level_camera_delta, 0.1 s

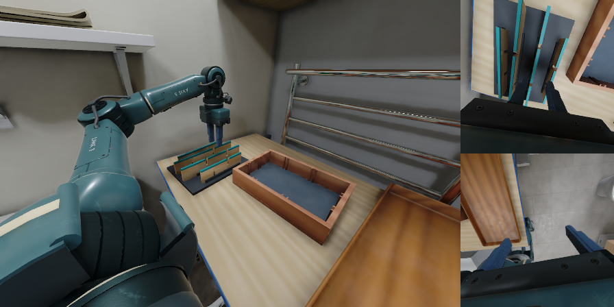R 459 39 -122, 0 100 0, 67 0 -74, 110. L -55 233 520, -1 100 0, 68 0 -73, 36. Base. Head 48 29. Camera 363, 0 48 87, 100 0 0

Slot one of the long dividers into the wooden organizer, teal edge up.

R500500500 L498507501500500500486 B500500500
